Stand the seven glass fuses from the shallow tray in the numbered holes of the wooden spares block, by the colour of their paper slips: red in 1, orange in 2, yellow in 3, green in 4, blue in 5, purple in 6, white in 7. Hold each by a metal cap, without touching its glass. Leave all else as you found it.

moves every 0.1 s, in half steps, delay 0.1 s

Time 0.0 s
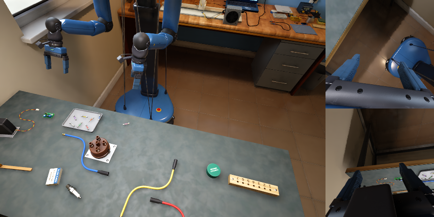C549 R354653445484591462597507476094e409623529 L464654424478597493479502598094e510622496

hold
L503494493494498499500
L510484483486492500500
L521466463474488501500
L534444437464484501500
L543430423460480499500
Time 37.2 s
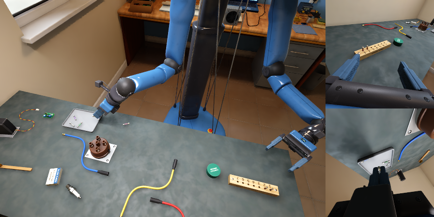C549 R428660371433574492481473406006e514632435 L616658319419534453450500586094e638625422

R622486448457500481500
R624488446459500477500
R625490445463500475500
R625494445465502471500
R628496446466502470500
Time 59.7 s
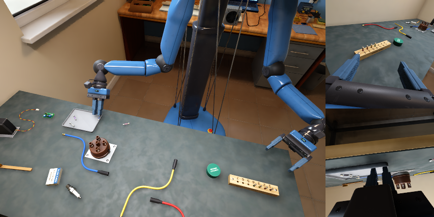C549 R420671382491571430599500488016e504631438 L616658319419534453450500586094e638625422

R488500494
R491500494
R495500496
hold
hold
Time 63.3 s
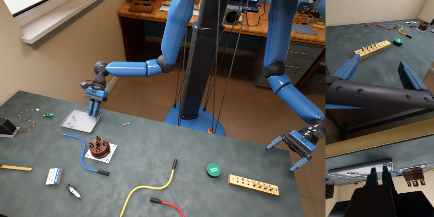C549 R415670379480570432596500472016e504631438 L616658319419534453450500586094e638625422

R516490506500474500500
R510494503500482500500
hold
hold
hold
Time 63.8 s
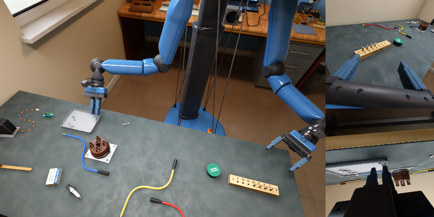C549 R419669380493571429600500491016e501631438 L616658319419534453450500586094e638625422

R500500497502486499497
R501502494503472500500
R501504492503466500500
R501504492502466499500
R501506494502478499500
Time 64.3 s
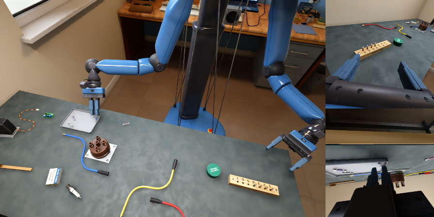C549 R419669379506572430600500508013e494629436 L616658319419534453450500586094e638625422

R501510494
R502510496
R502508499
R500506500
hold
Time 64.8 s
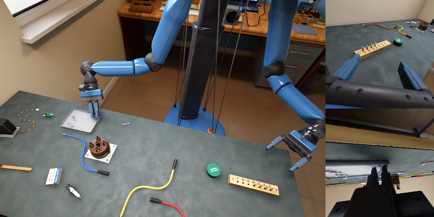C549 R419671378513572432598500518013e490628435 L616658319419534453450500586094e638625422

hold
R500500500
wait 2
R500500500500500500497
R502500499
hold
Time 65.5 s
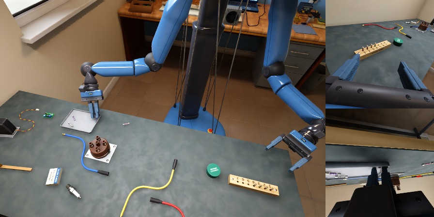C549 R419672378513572432598500518013e490628435 L616658319419534453450500586094e638625422

hold
hold
R500500500500500500497
hold
hold
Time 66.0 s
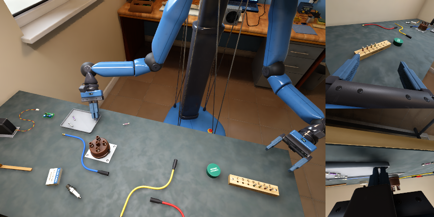C549 R419672377513572432598500518006e490628435 L616658319419534453450500586094e638625422

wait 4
R508480497500498503500
R519458492499494506500
R553452477501476519500
R588458465502456530500
R605466457502446538500
